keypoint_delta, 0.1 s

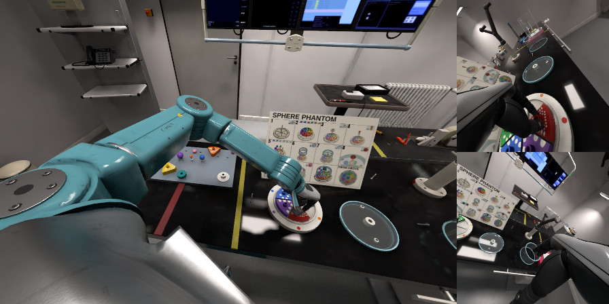R 473 137 -69, 0 100 0, 63 0 77, 96, tips 15 -12 123, 21 106 124, 4 106 125. L 248 499 258, -1 100 -8, -97 -3 -26, 2, tips 16 -34 124, 17 -57 126, 7 -45 63. Base. Head 39 42. Camera 564, 0 67 74, 100 0 0

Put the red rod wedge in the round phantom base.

L500503494505501511496500509t501491498i501508497m500500500 B500500500
